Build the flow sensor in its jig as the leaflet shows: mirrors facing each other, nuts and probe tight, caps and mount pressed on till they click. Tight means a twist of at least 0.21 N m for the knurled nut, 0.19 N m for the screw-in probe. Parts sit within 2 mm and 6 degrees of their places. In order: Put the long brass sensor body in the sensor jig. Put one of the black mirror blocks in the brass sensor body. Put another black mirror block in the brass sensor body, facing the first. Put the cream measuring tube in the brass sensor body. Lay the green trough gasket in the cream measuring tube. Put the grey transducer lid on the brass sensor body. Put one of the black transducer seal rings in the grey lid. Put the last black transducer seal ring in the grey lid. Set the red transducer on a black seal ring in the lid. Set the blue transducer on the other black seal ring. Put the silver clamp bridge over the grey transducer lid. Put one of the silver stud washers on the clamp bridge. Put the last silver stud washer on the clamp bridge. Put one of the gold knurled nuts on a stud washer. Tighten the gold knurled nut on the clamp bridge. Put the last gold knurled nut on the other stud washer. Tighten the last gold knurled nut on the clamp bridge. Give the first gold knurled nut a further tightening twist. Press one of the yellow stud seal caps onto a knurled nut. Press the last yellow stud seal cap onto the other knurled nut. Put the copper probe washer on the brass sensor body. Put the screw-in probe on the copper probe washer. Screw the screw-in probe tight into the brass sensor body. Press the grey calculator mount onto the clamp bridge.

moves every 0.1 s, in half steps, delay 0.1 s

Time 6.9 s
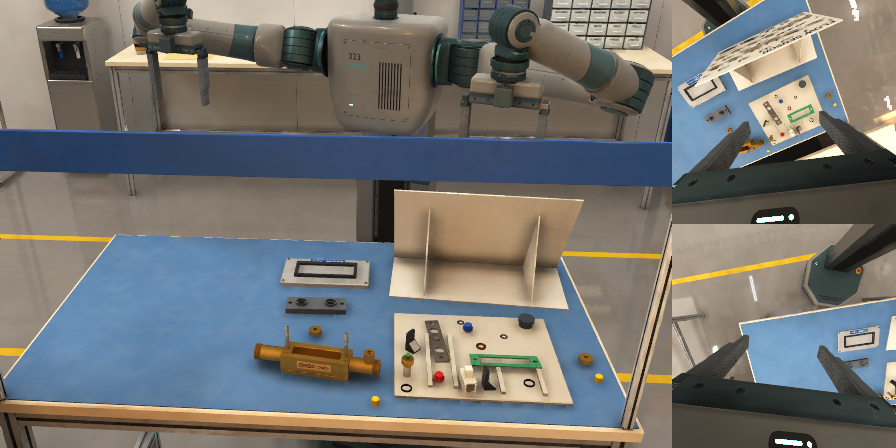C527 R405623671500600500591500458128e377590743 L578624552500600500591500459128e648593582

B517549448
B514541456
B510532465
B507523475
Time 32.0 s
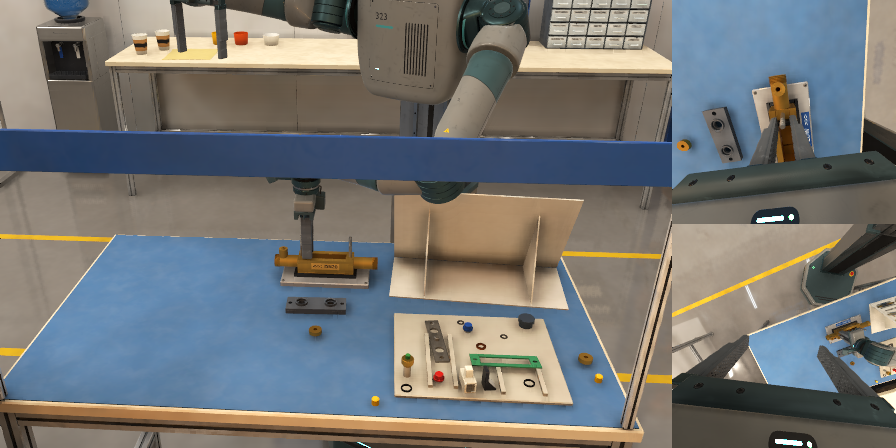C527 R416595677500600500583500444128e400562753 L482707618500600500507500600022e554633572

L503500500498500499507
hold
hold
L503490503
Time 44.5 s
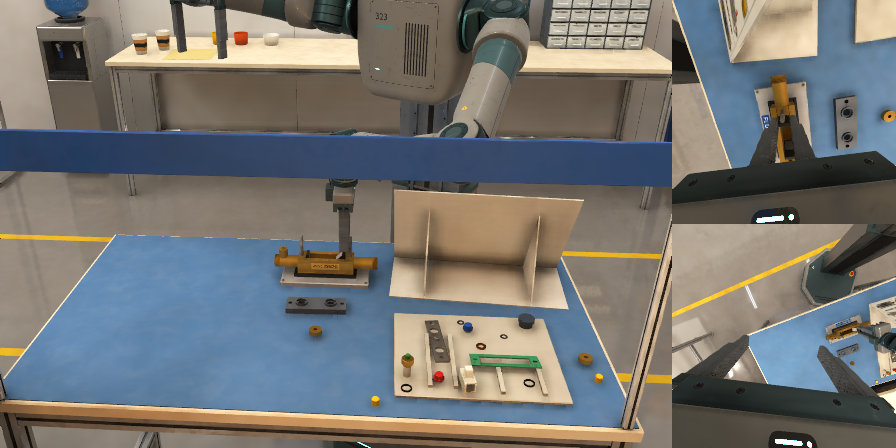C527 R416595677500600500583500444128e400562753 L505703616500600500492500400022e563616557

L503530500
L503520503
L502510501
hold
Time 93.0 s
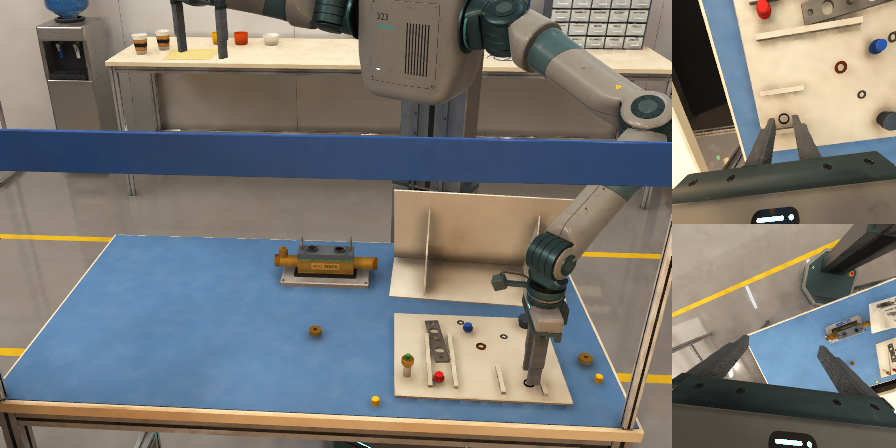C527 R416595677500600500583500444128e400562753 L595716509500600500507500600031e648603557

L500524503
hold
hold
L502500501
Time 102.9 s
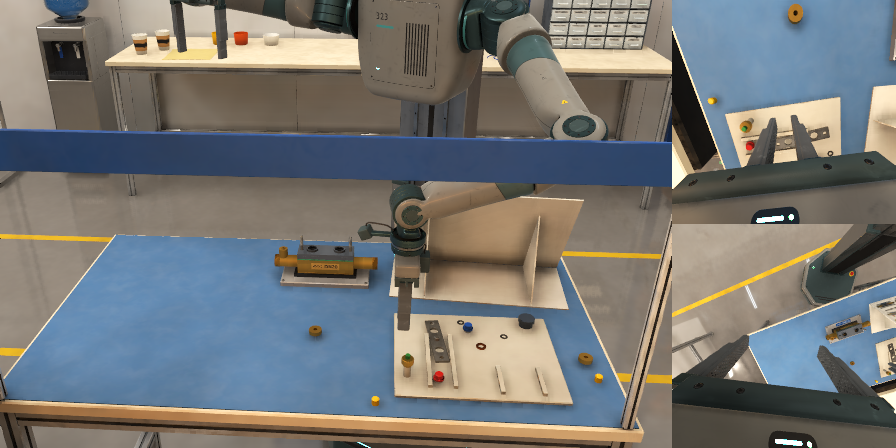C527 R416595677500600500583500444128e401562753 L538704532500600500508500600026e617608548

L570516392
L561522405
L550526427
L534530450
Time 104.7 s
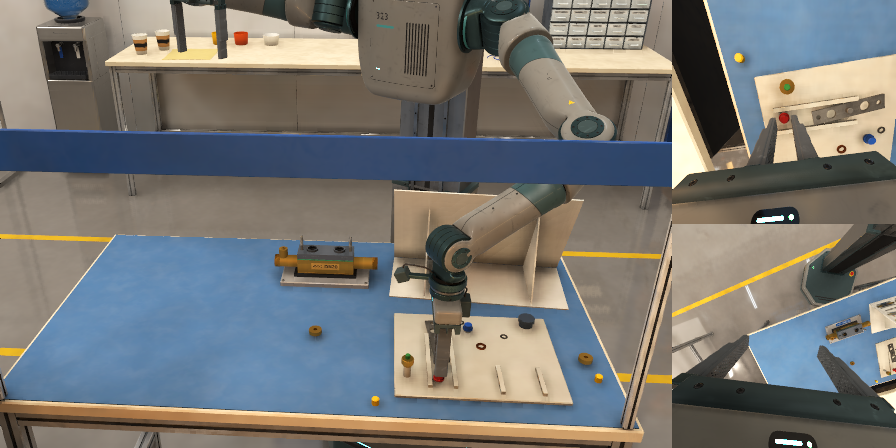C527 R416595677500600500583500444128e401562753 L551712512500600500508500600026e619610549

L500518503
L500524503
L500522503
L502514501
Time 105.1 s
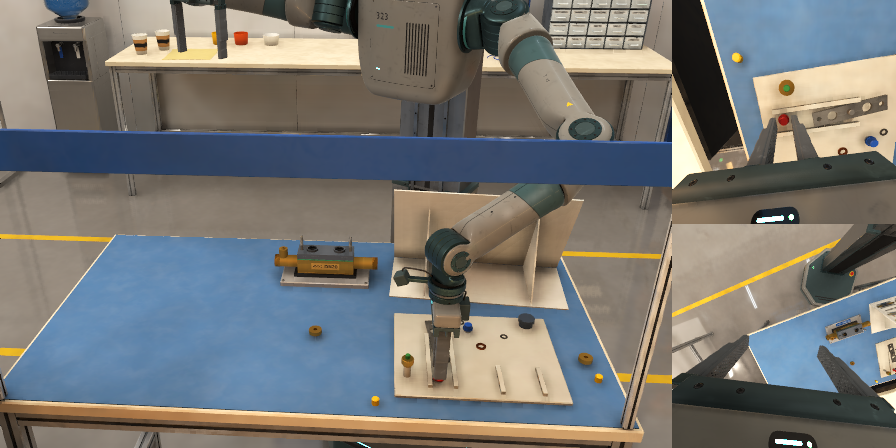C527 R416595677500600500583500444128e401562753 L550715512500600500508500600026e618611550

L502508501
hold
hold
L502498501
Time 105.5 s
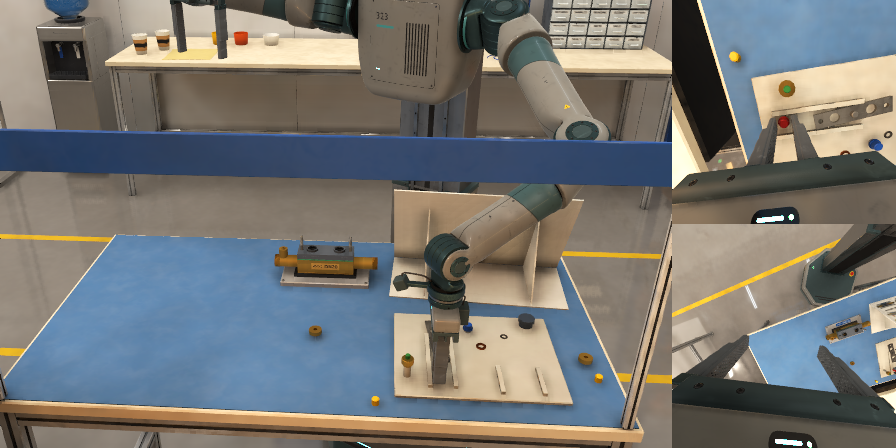C527 R416595677500600500583500444128e401562753 L550717512500600500508500600026e617612550

L502498501500500500486
hold
hold
hold
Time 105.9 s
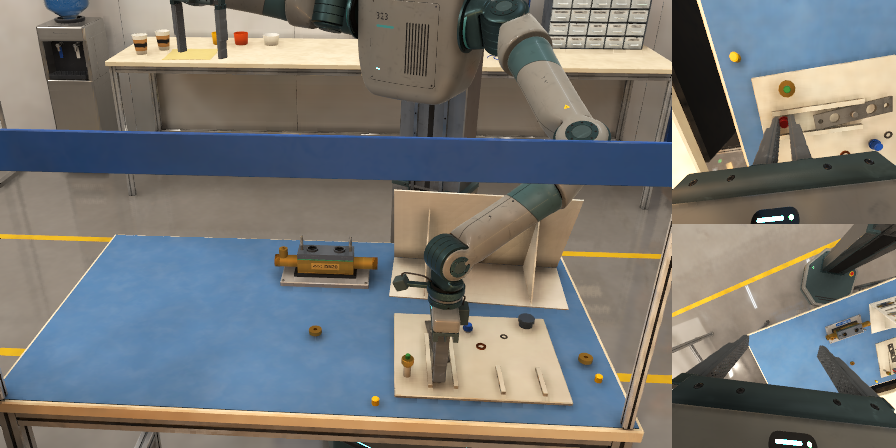C527 R416595677500600500583500444128e401562753 L550717512500600500508500600016e617612550

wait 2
L502482501
L502466504
L493446520
L484436541
L469432571
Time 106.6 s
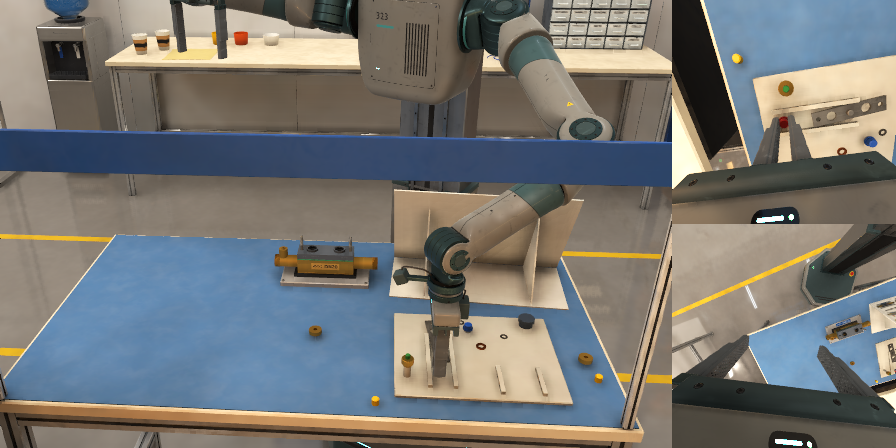C527 R416595677500600500583500444128e401562753 L549711514500600499508501600016e620609549

L459438596
L449446614
L446452621503500500500e481488492
L446456624
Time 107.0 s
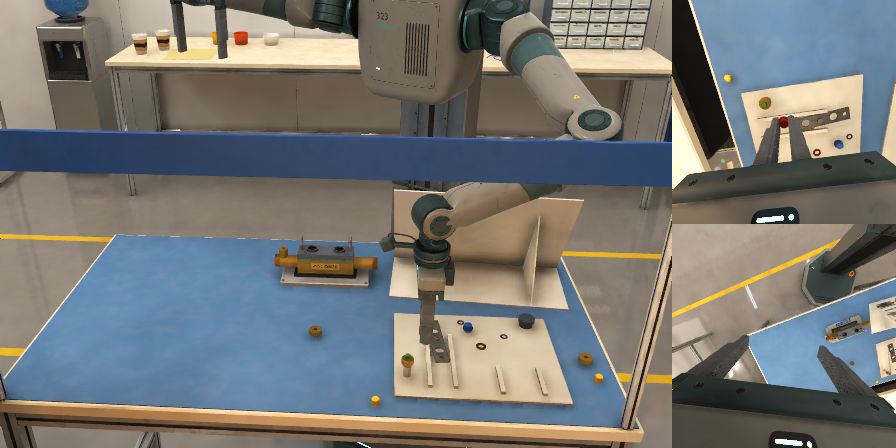C527 R416595677500600500583500444128e401562753 L542701529500600499508501600016e620606548

L446456624
L446456624
L449456624
L447456625
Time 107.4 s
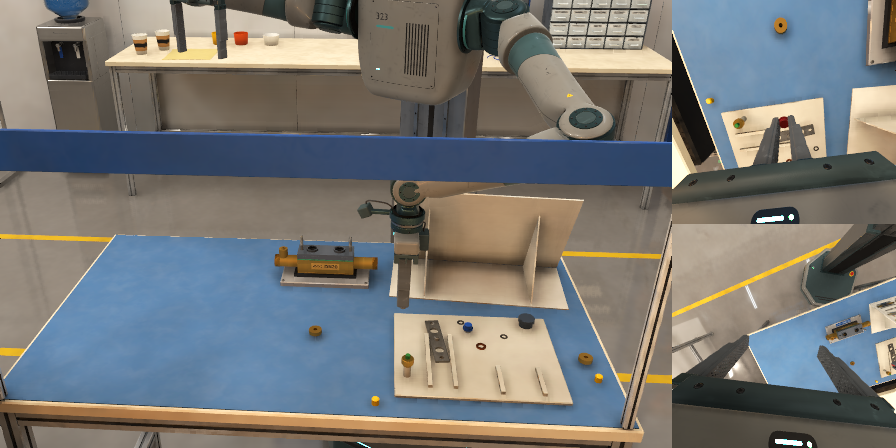C527 R416595677500600500583500444128e400562753 L532693550500600500508500600016e614606547

L447456623
L446458624
L446460624
L446464624e402512504
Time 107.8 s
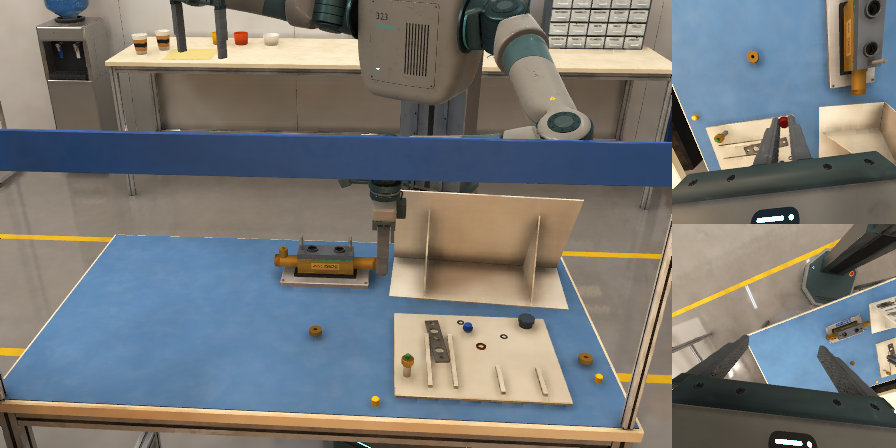C527 R416595677500600500583500444128e400562753 L523686571500600500508500600016e602608547

L446468624
L446476627
L446486627
L446502627
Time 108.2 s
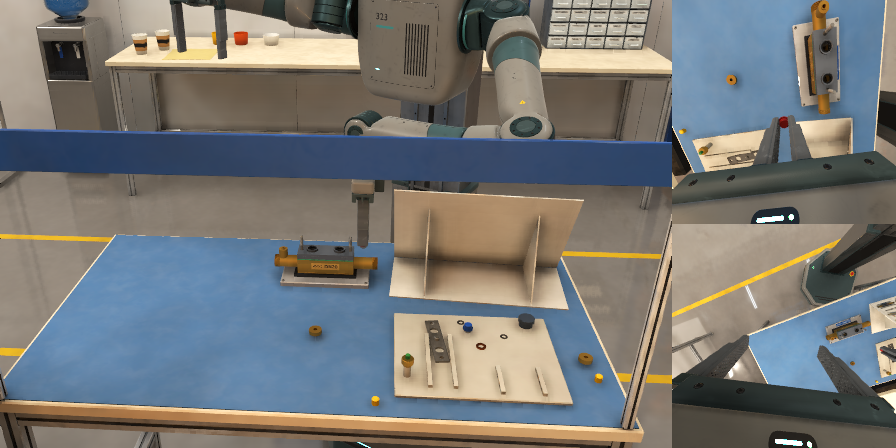C527 R416595677500600500583500444128e400562753 L513681593500600500508500600016e583611550

L448520621
L457544602
L469562578
L482564550
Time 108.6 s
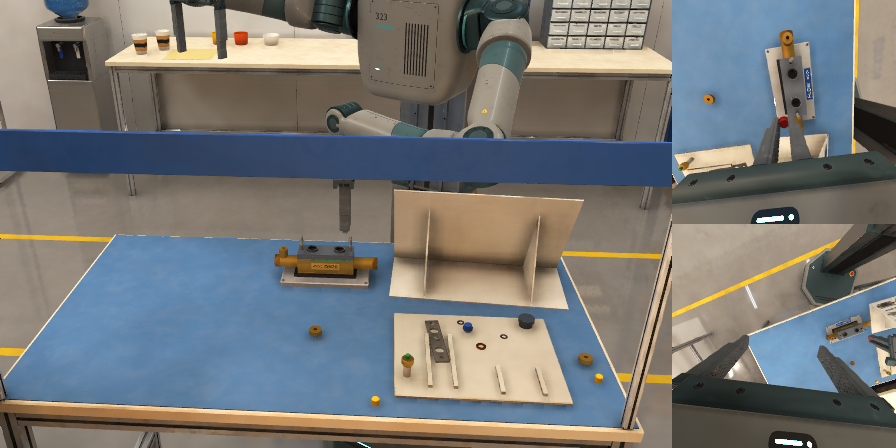C527 R416595678500600500583500444128e400562753 L504686612501600500508500600016e567620558

L491554526
L498540512
L502528504
L503516503
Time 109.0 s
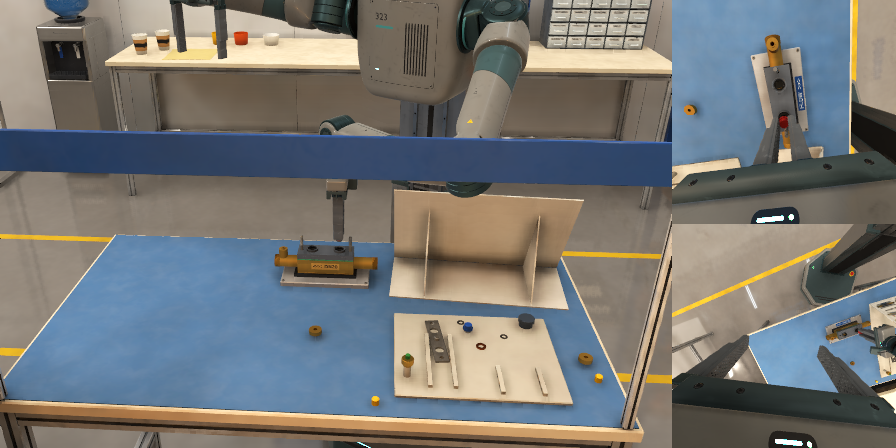C527 R416595677500600500583500444128e400562753 L502695617500600500508500600016e566625561

hold
hold
hold
hold
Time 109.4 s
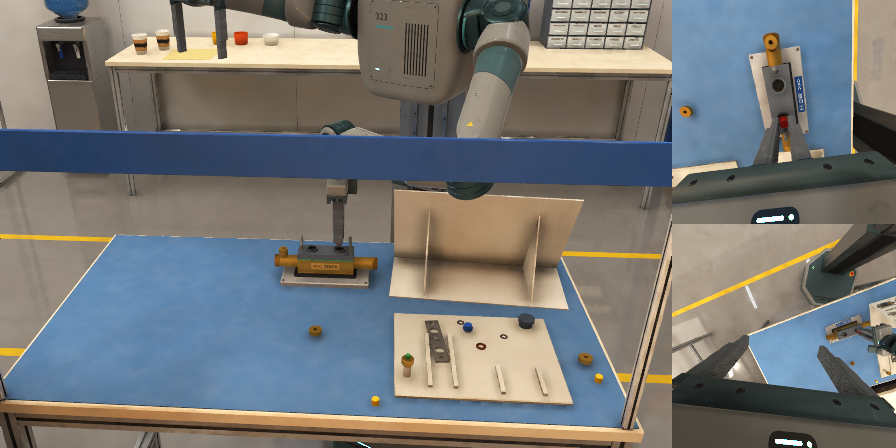C527 R416595677500600500583500444128e400562753 L502697617500600500508500600016e566626561

hold
hold
L504498498
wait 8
L504506501
L504514501
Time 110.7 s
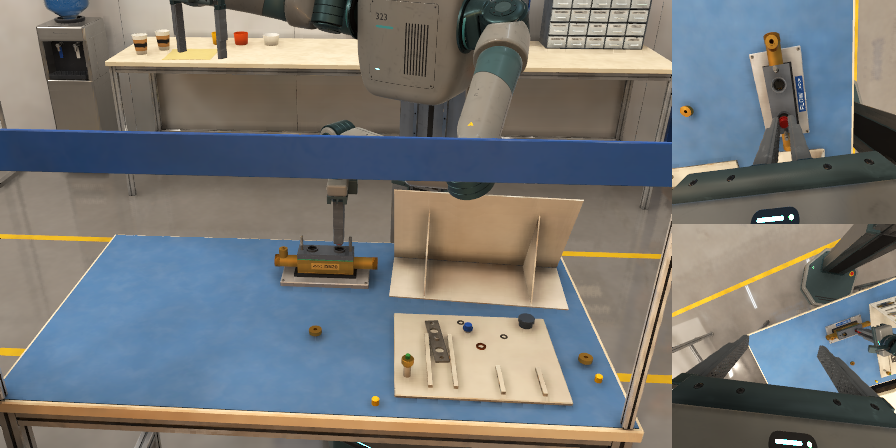C527 R416595677500600500583500444128e400562753 L502697617500600500508500600016e566626561

L504520501
L503518503
L503518503
L503516503499498502500
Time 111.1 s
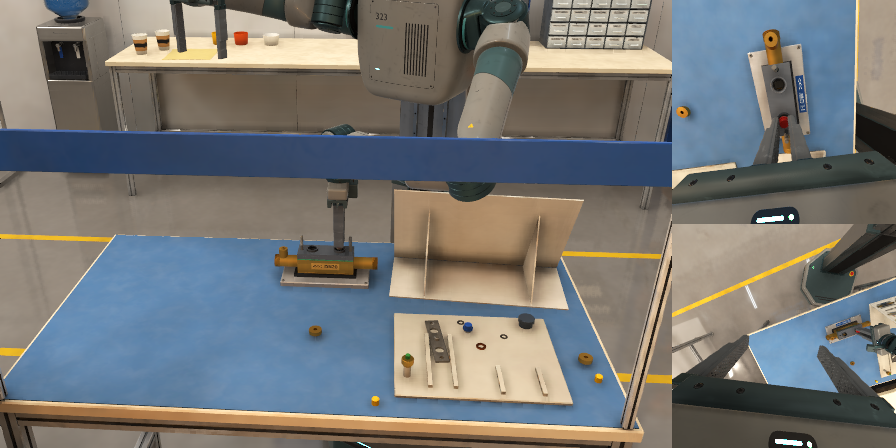C527 R416595677500600500583500444128e400562753 L502700617500600500508500600016e567628562

hold
L503504500
L503500500500500500500
hold
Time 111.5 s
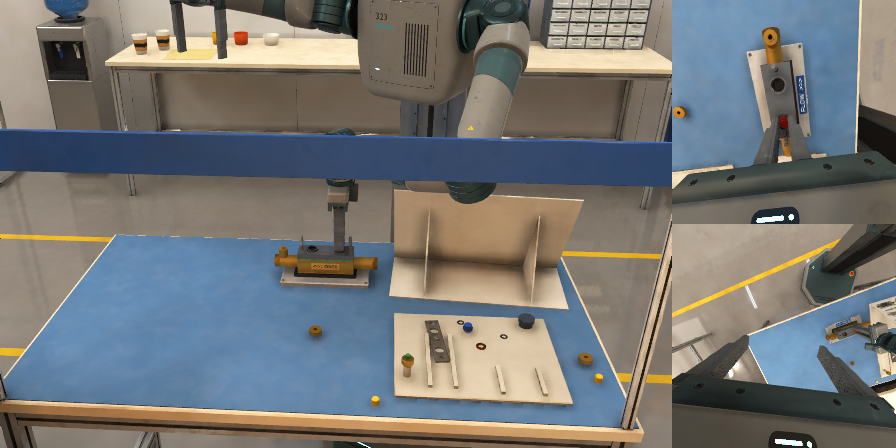C527 R416595677500600500583500444128e400562753 L502702617500600500508500600016e567628562

hold
L503500500500500500515
L503500500500500500507
hold
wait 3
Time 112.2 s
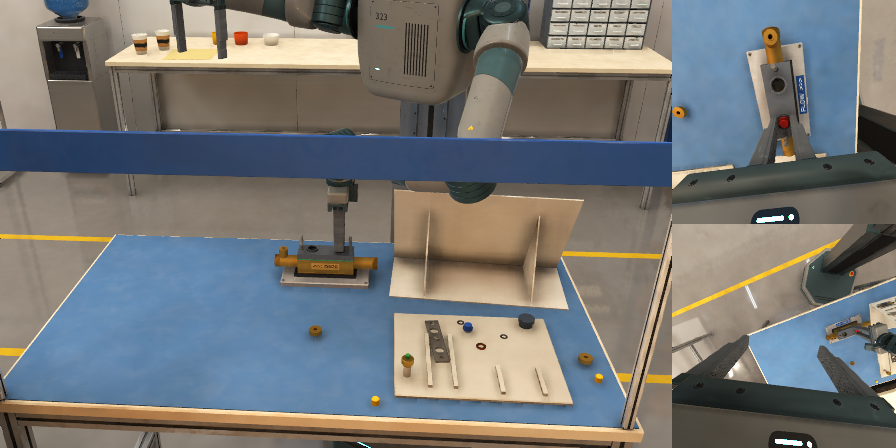C527 R416595677500600500583500444128e400562753 L502702617500600500508500600023e567628562

L502496501
L503484503
L503468500e492478491
L508444491
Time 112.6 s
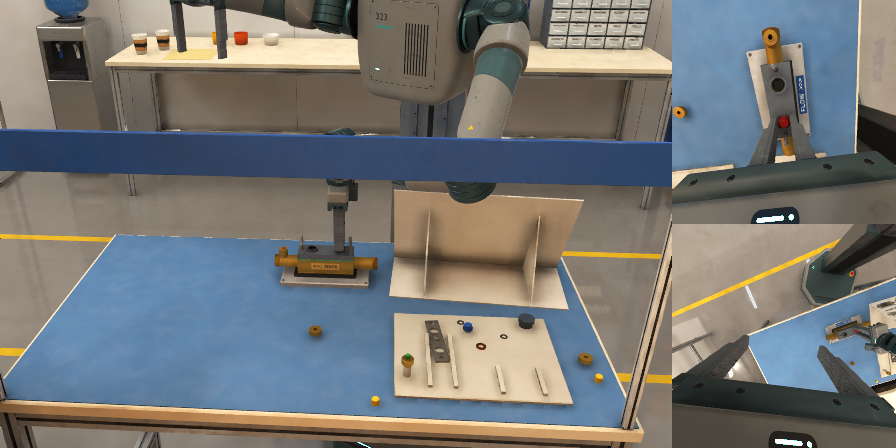C527 R416595677500600500583500444128e400562753 L502700617500600500508500600023e567627562

L516428477
L531430450
L546446426500500500503
L559472401
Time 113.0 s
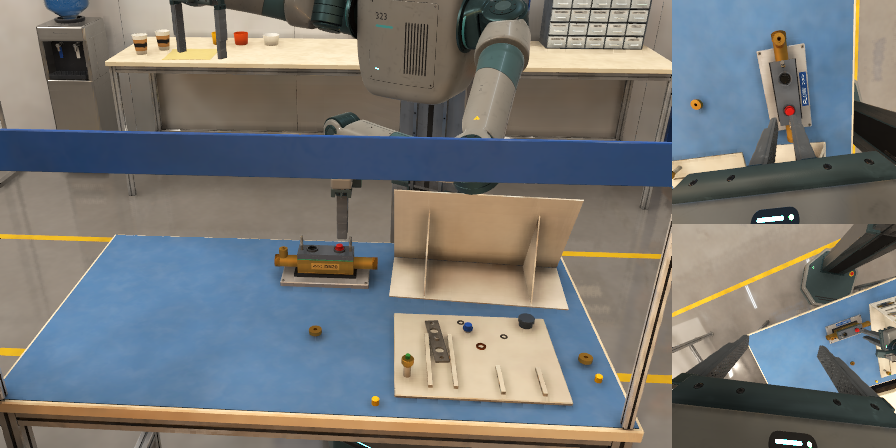C527 R416595678500600500583500444128e400562753 L506689610500600500508500600026e572619556

L567494392
L569512386
L571524387
L571532390
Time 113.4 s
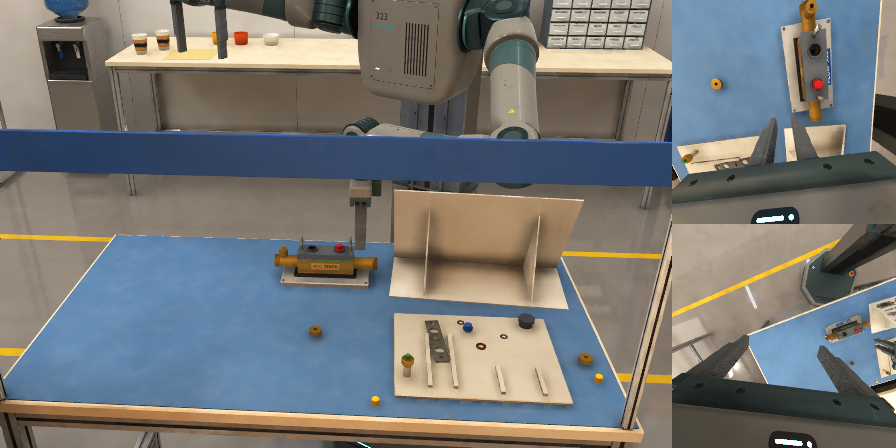C527 R416595677500600500583500444128e400562753 L517690591500600500508500600026e591614550

L576536394e606478489
L580540398e604478493
L588540401
L596542411
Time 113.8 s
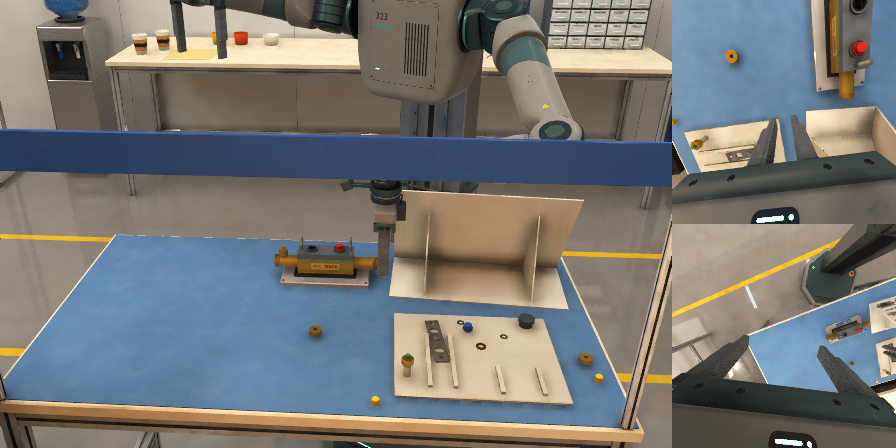C527 R416595677500600500583500444128e400562753 L530696573500600500508500600026e610611549

L602540418
L612540432
L618540443
L621540455
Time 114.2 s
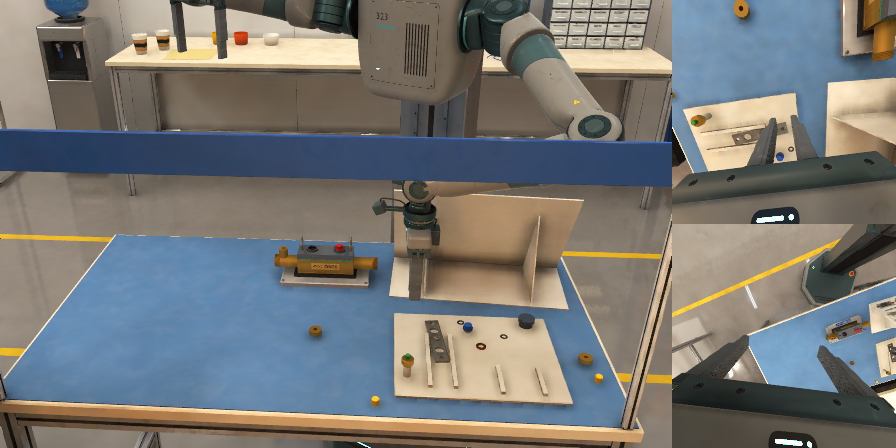C527 R416595677500600500583500444128e401562753 L548704560500600500507500600026e628609551

L618538465e593480526
L603534477
L586526481
L564518486
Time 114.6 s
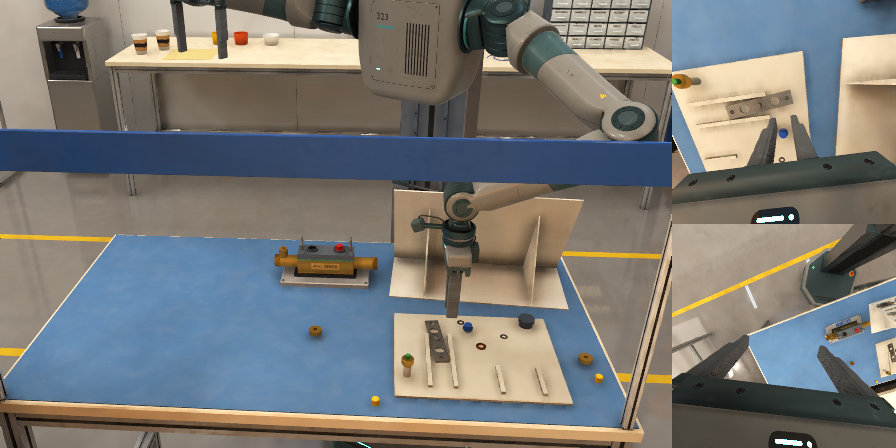C527 R416595677500600500583500444128e400562753 L566710555500600500508500600026e643606556

L546514489
L528508495
L515504497
hold
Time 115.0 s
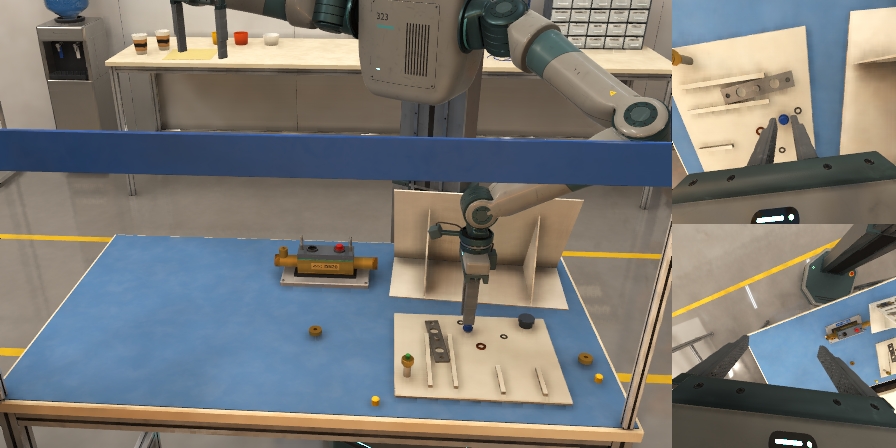C527 R416595677500600500583500444128e400562753 L572712553500600500507500600026e648605558

L504500501
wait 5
L500498503
hold
hold
hold
L499510502
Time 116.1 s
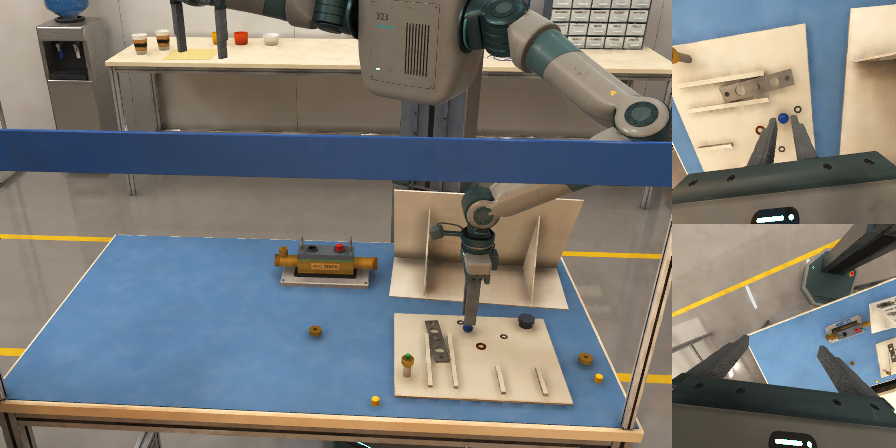C527 R416595677500600500583500444128e400562753 L572712553500600500507500600026e648605558

L499520502
L500526500
L500524500
hold
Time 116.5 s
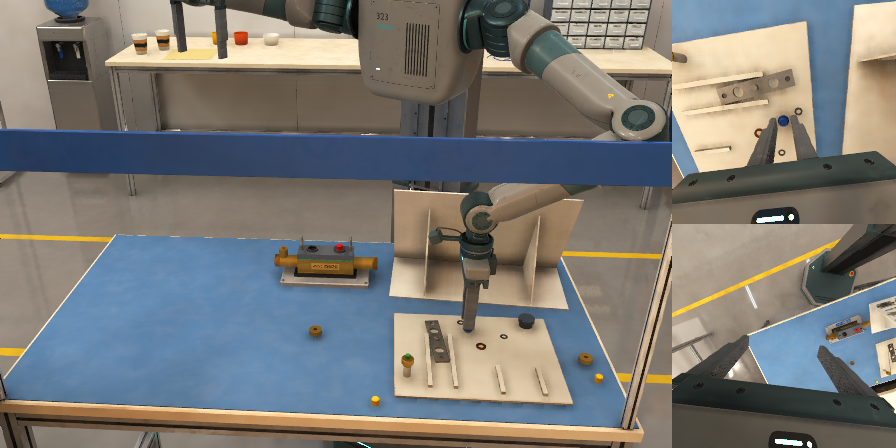C527 R416595677500600500583500444128e400562753 L572716553500600500508500600026e646607558

L502506501
hold
hold
L502500501500500500487
hold
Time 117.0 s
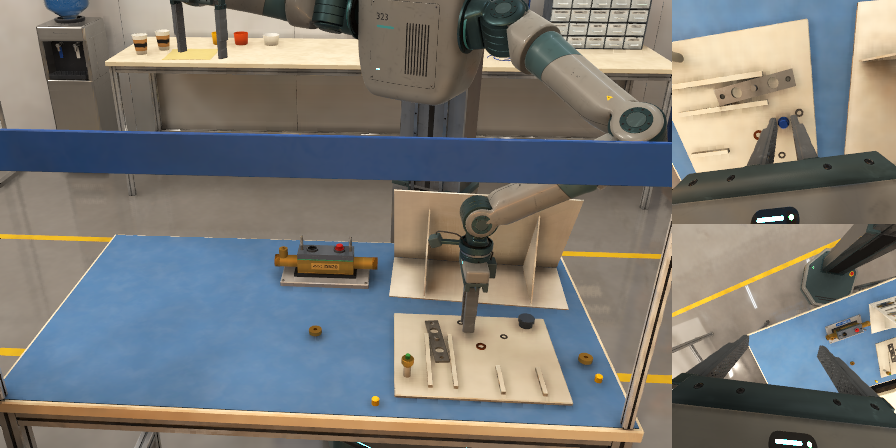C527 R416595677500600500583500444128e400562753 L572717553500600500507500600026e646607558

hold
L502498501
hold
L502498501500500500497
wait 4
L502484501
L496466502
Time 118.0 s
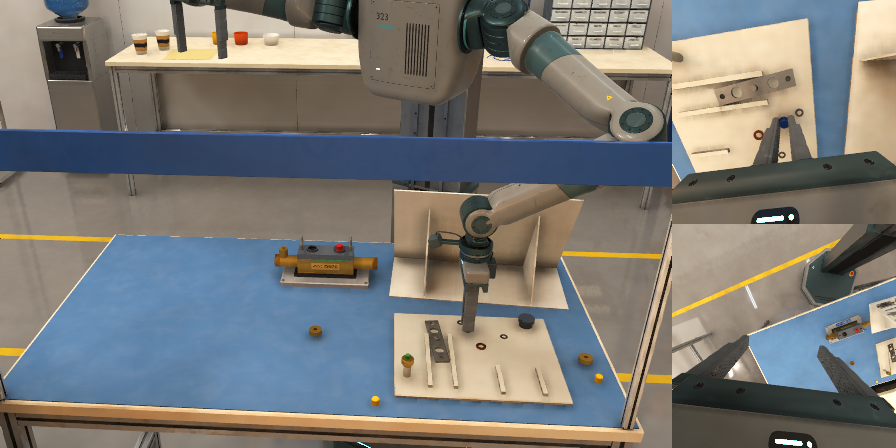C527 R416595677500600500583500444128e400562753 L572716553500600500507500600016e646607558

L476446506
L451438511
L418442520e436496470
L391452524
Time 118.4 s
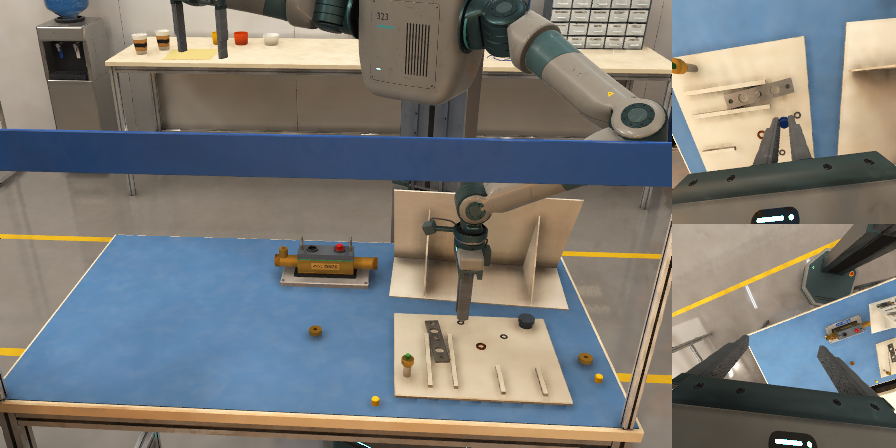C527 R416595677500600500583500444128e400562753 L565707555500600500507500600016e643605555

L372466531
L365476533
L367482540
L370484550e371526483
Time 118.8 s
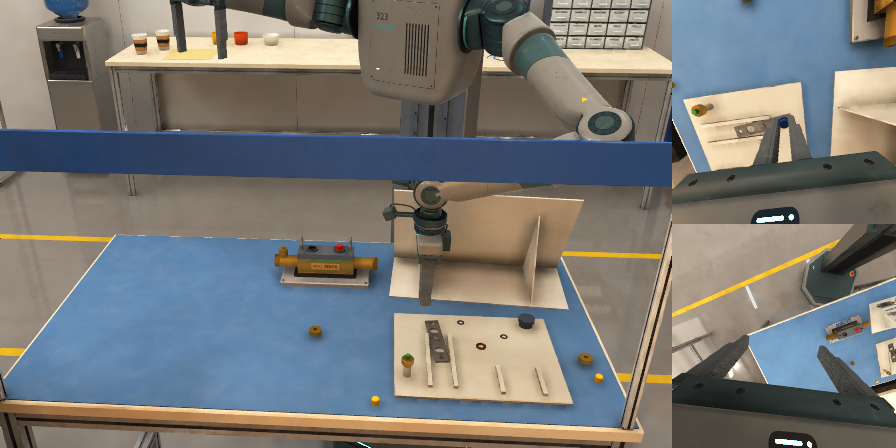C527 R416595677500600500583500444128e400562753 L542702560500600500507500600016e623609550

L376486564e370524490
L382486573
L390486582
L395484592
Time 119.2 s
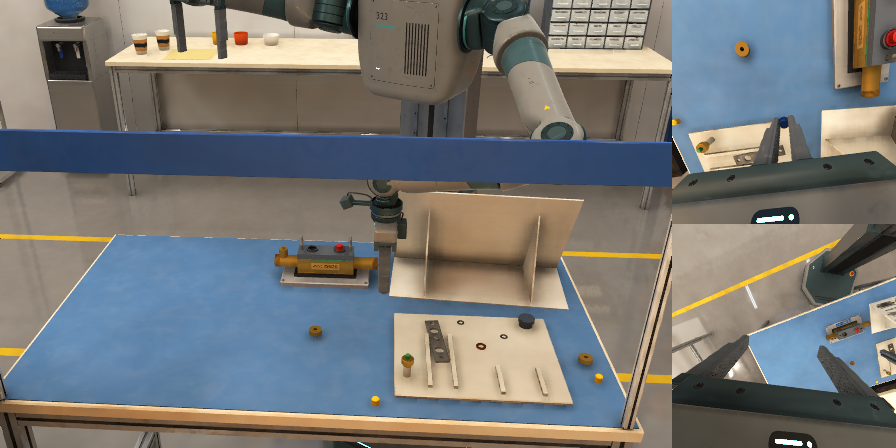C527 R416595677500600500583500444128e401562753 L521700571500600500507500600016e601613549

L403484601
L410486607
L415486611
L421486614
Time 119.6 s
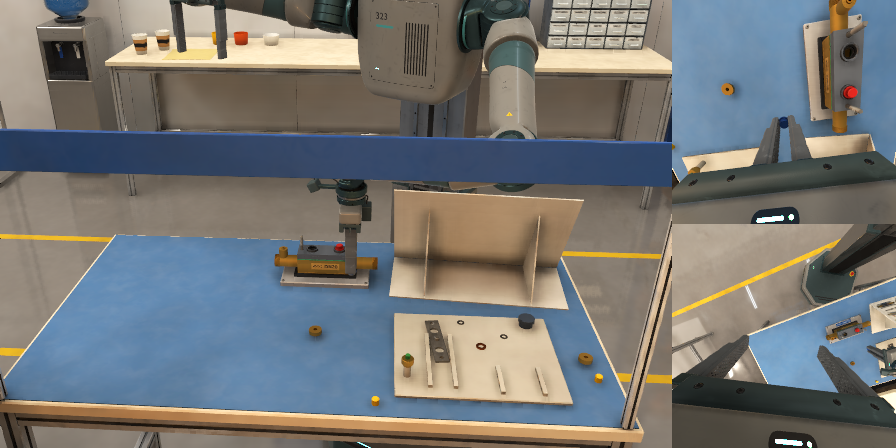C527 R416595677500600500583500444128e400562753 L505698589500600500507500600016e581618553

L422486615e384518542
L426486613
L434488601
L444492586502502501500
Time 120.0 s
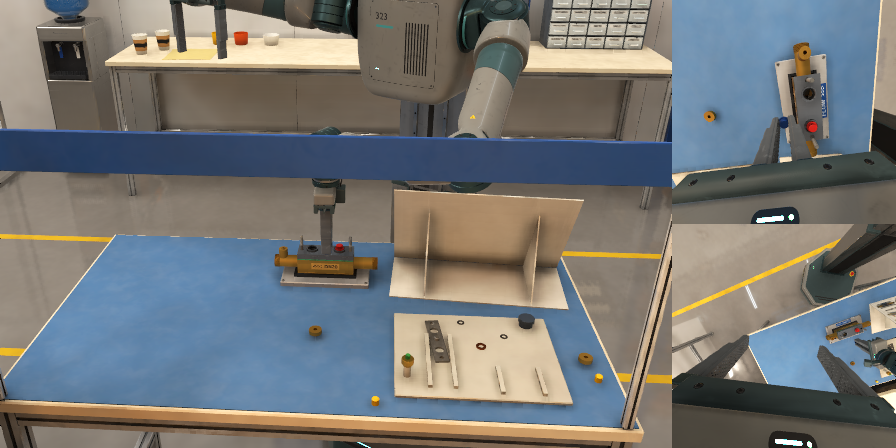C527 R416595677500600500583500444128e400562753 L491696608500600500507500600016e562622561

L459496565
L472502547
L484504528
L493506515
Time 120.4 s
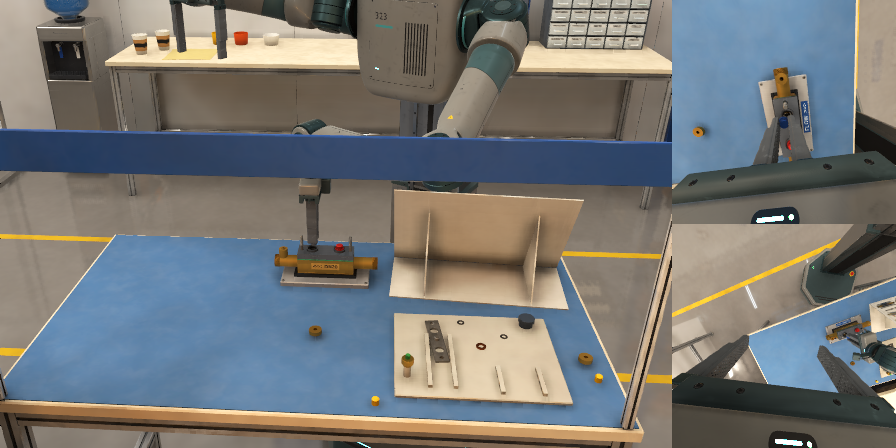C527 R416595677500600500583500444128e400562753 L485696617500600500508500600016e553624566

hold
hold
hold
hold
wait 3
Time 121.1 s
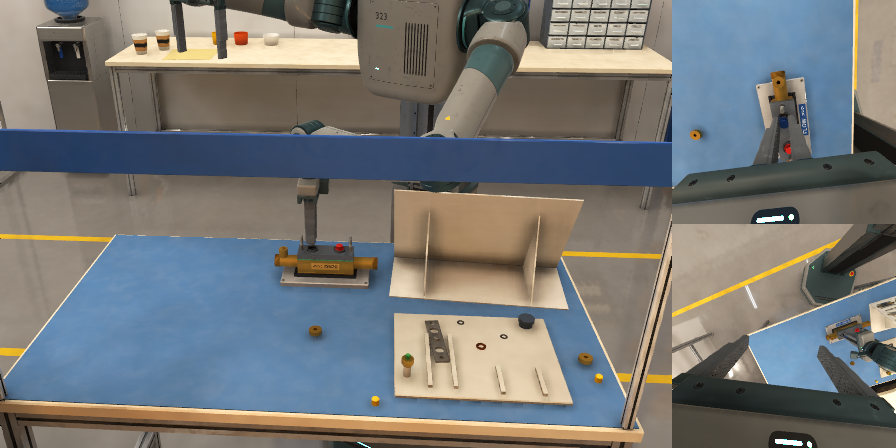C527 R416595677500600500583500444128e400562753 L484697618500600500508500600016e553624567

hold
L504504501498500499500
L506512502498498499500
L505518504
L503518503
L503518500499500502500
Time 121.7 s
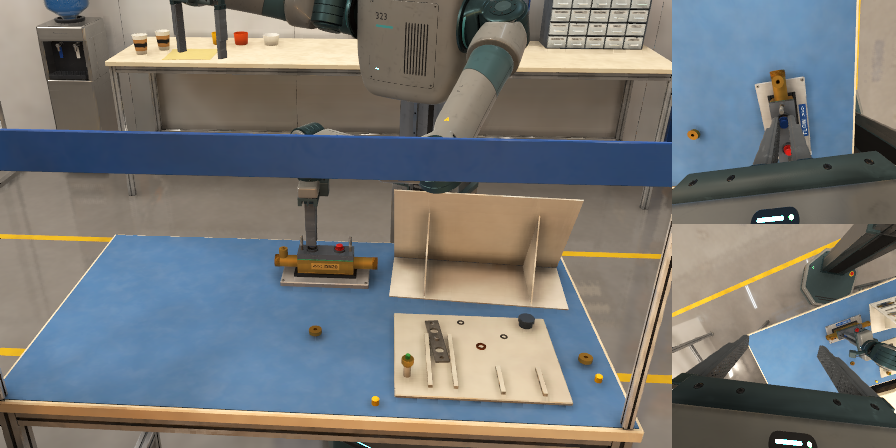C527 R416595677500600500583500444128e400562753 L485700618501600500507500600016e552625568

L503516500
hold
hold
hold
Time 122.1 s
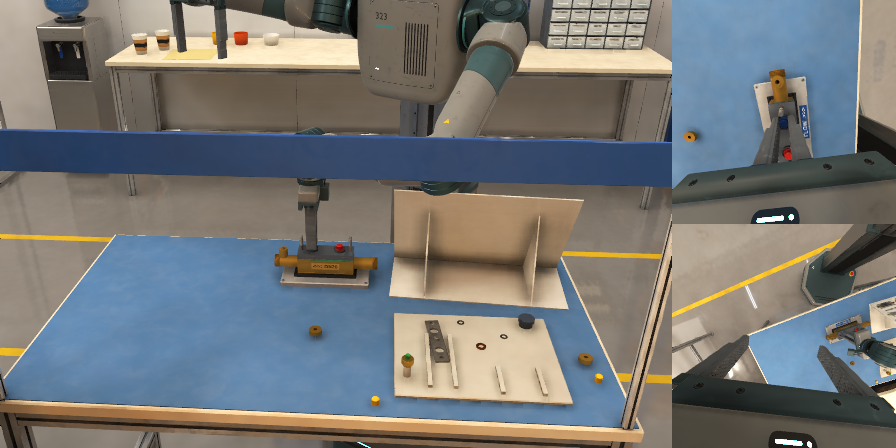C527 R416595677500600500583500444128e400562753 L485702618500600499507501600016e553626568

L503500500500500500515
L503500500500500500507
L503498500
L503484500
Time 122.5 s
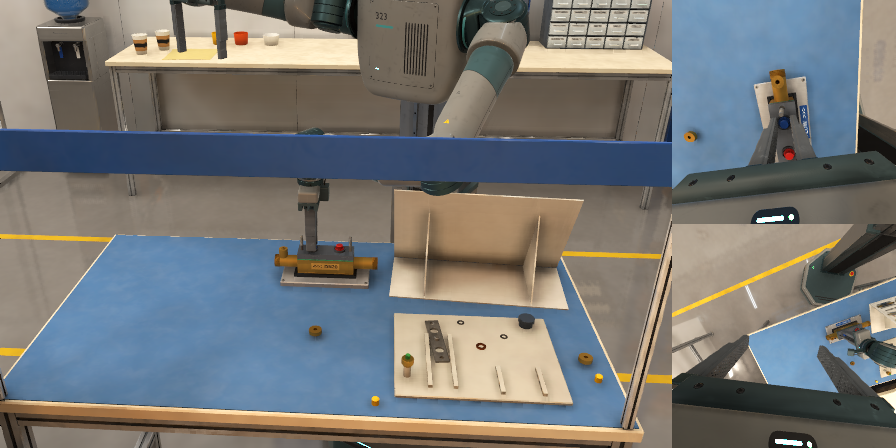C527 R416595677500600500583500444128e400562753 L485702618500600499507501600023e553626568

L504470498
L512460492
L522460480
L546472455500498500500
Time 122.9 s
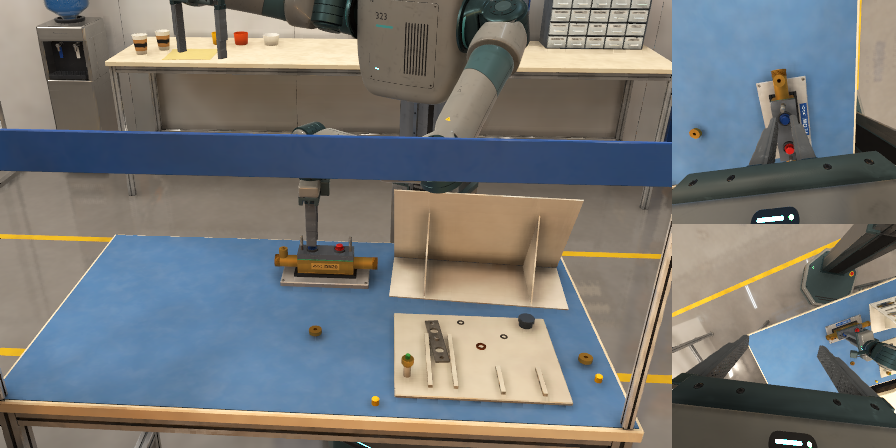C527 R416595677500600500583500444128e400562753 L486696617500600499508501600023e554624566

L566488430
L583504416500496500500
L590516408500496500500
L592524405500496500500
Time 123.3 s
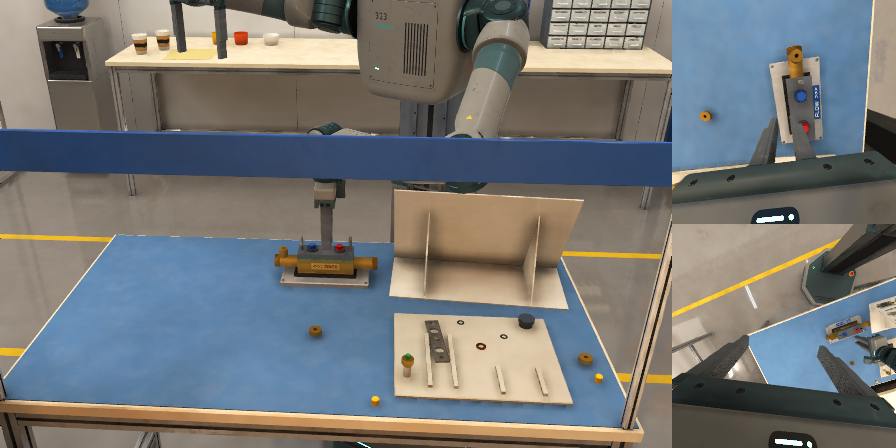C527 R416595677500600500583500444128e400562753 L498696604500600499506501600023e569621558

L592526405500496500500
L591526407500496500500
L592526405500496500500
L592528405500496500500
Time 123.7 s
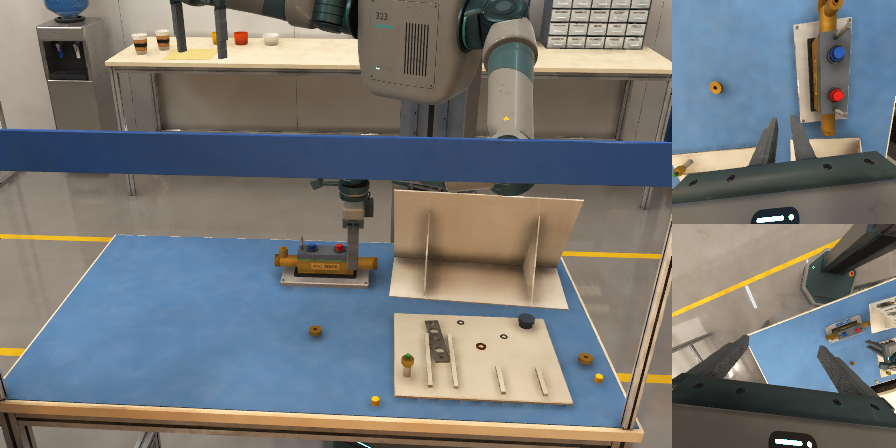C527 R416595677500600500583500444128e400562753 L513701587500600499503501600023e590619552

L594528404500496500500e607476485
L594528404500494500500
L594526404
L594526406500496500500
